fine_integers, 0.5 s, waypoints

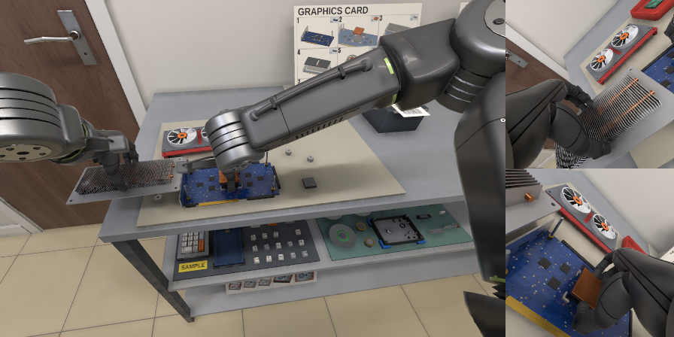R 471 -5 24, 0 0 -100, 100 1 0, 24, tips 14 14 91, 14 64 91, 5 38 53, -9 36 47, -18 35 43. L 450 183 90, 0 -1 -100, -100 -1 0, 53, tips 13 -6 105, 20 -72 105, 6 -72 106, -9 -36 47, -18 -35 43. Base. Camera 134 -10 386, 70 -10 -71, -14 -99 0
47122,-542,2390,-22102,-22303,-1,2409,1352,1408,9061,1375,6380,9125,529,3774,5280,-882,3561,4743,-1838,3487,4319,44965,18331,8984,22307,-22037,65,5321,1283,-602,10472,1991,-7173,10523,554,-7193,10554,-872,-3596,4671,-1825,-3481,4298,0,0,0

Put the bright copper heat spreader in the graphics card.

47179,-678,1828,-22004,-22397,18,884,1393,2068,8932,1469,5693,8938,531,3777,5274,-899,3585,4732,-1809,3489,4320,44950,18346,9057,22312,-22043,57,3836,1383,-2202,10372,1907,-6347,10532,505,-6338,10421,-901,-3540,4705,-1792,-3478,4305,16,0,-1
